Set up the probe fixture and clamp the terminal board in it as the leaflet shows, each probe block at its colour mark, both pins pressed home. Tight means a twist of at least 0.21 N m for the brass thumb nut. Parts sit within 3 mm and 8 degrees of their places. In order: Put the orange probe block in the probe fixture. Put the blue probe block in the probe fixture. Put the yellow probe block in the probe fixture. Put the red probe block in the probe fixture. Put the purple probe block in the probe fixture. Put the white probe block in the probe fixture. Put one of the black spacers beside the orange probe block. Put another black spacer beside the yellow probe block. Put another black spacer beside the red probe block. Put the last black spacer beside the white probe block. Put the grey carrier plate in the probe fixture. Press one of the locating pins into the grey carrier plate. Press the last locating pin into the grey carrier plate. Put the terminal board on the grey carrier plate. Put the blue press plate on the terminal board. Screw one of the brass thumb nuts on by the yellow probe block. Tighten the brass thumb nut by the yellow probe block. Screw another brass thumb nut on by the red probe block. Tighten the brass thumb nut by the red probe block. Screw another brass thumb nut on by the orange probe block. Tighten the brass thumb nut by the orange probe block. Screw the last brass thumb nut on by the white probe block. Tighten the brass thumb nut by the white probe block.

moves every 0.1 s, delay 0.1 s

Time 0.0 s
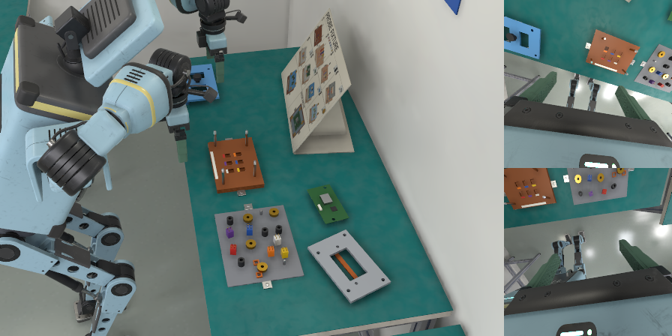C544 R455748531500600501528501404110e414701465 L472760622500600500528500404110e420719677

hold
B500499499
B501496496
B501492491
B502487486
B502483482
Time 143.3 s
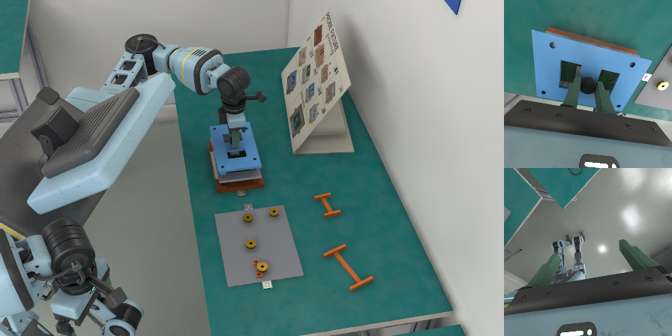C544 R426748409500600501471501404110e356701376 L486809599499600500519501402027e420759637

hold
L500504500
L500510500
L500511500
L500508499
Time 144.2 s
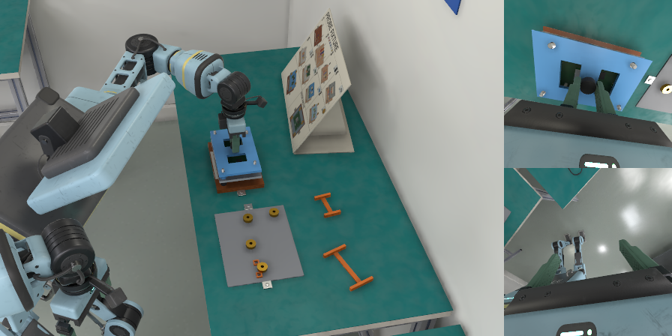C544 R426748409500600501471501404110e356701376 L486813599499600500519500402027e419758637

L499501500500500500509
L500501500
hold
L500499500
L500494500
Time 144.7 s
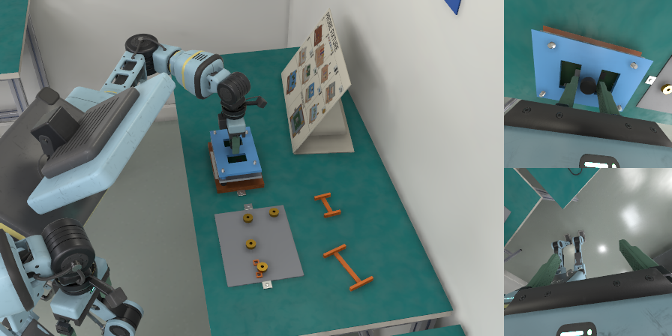C544 R426748409500600501471501404110e356701376 L486813599499600500519500402036e419758637

L501488499
L503483496500501500500
L506480490
L512485479500502500500
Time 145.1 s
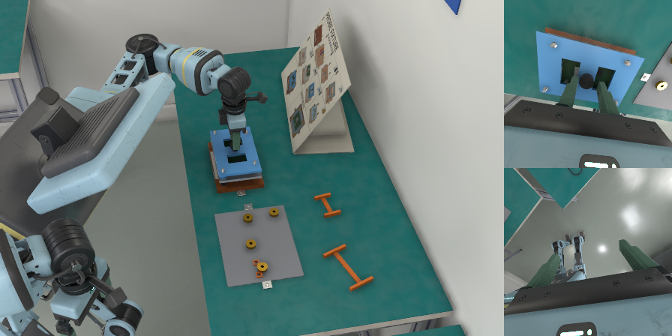C544 R426748409500600501471501404110e356701376 L487807597499600500518500402036e420758637

L519493467500503500503
L523501459500504500500
L525506455500505500500
L526510454500505500500
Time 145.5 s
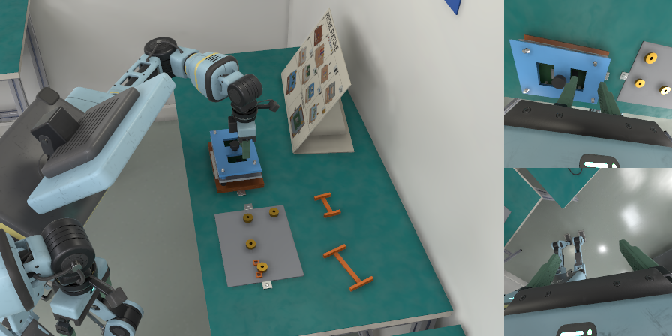C544 R426748409500600500471501404110e356701376 L495805583499600500514500401039e434758633

L526513454500504500500e544499476
L525516455500504499500e541499472
L524516456500505499500
L521519460500504500500
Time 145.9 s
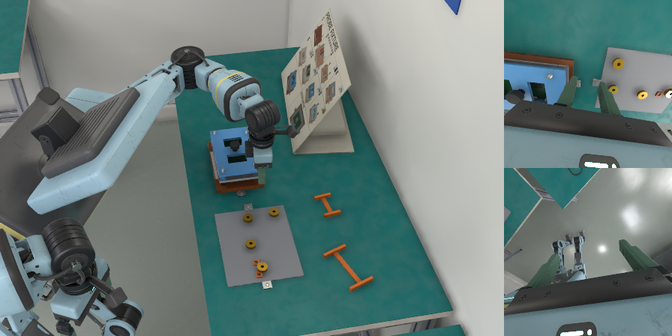C544 R426748409500600500471501404110e356701376 L506811563500600501507501400039e453759622

L519521466499503499500
L514522475499503499500
L509522484
L504517492
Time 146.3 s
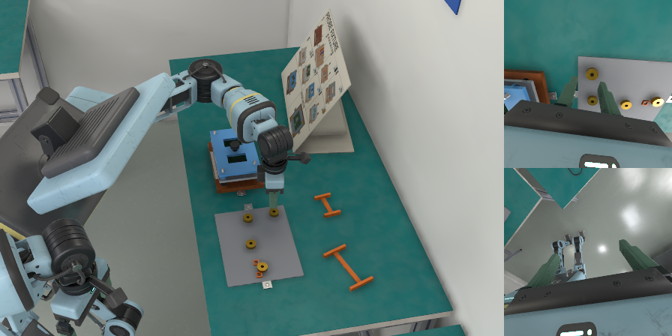C544 R426748409500600501471501404110e356701376 L514820550500600500502500400039e466762611

L501512498
L500505500
hold
hold
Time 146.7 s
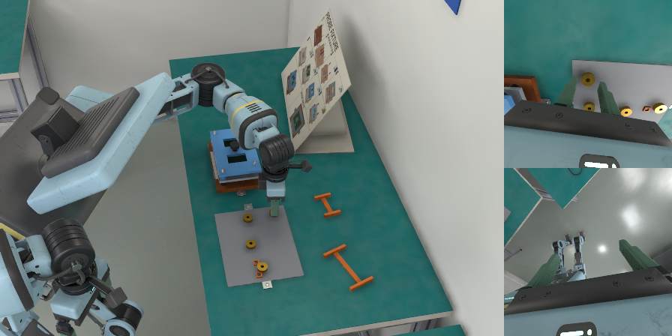C544 R426748409500600501471501404110e356701376 L514824548500600500502500400039e467764609

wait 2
L500506500
L500512500
L500513500
L501510500
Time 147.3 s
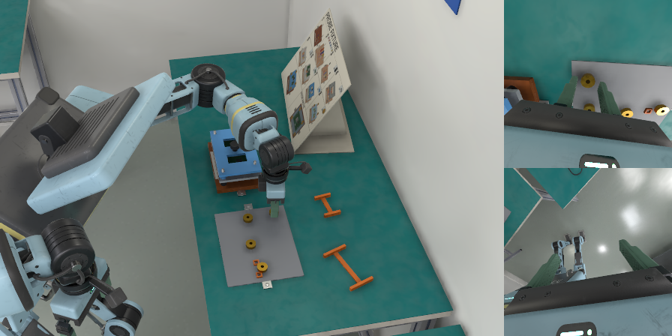C544 R426748409500600501471501404110e356701376 L514827548500600500502500400039e467765609

L500506500
hold
hold
L500500500500500500461
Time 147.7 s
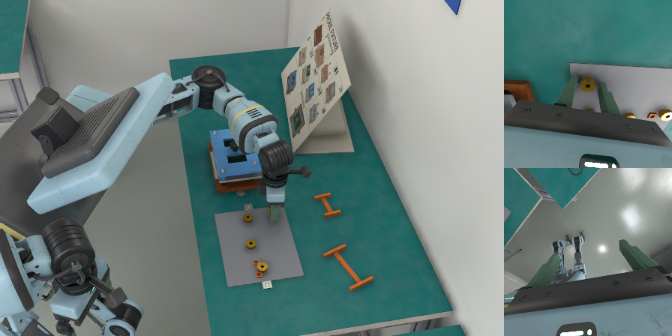C544 R426748409500600501471501404110e356701376 L515830548500600500502500400039e467766609

hold
hold
hold
L500499500
L500494501
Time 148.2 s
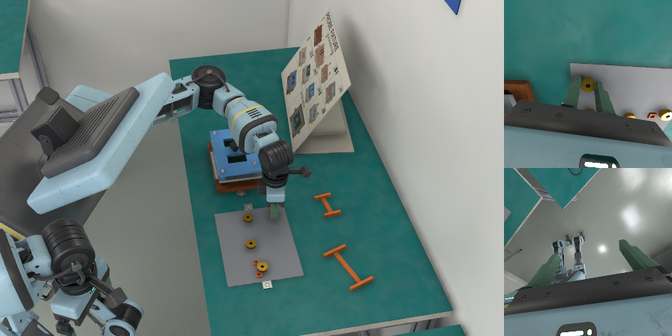C544 R426748409500600501471501404110e356701376 L515830548500600500502500400026e467766609

L499487503
L496478509
L493471517500501500500e489488513
L490469529500502500500e480486522
